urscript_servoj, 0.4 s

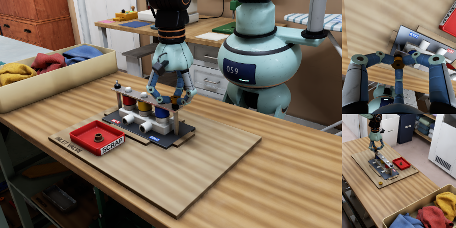R joints -13 42 75 -2 56 110, 574 138 113, 0 0 -100, -11 -99 0, 20, tips 0 -19 132, 15 8 132, -16 9 132. Torso joints 270. Base. Camera 1068 603 436, -64 -62 -46, -68 73 -4
servoj([-0.2294, 0.7279, 1.3030, -0.0338, 0.9719, 1.9222])
rq_move(219)
set_thumb([0.000, -0.019, 0.132])
set_index([0.015, 0.008, 0.132])
set_middle([-0.016, 0.009, 0.132])
set_torso([0.270])
set_base([0.000, 0.000, 0.0000])

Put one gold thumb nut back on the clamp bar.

servoj([-0.2298, 0.7231, 1.3128, -0.0355, 0.9625, 2.8631])
rq_move(245)
set_thumb([0.000, -0.013, 0.129])
set_index([0.007, 0.004, 0.127])
set_middle([-0.010, 0.004, 0.128])
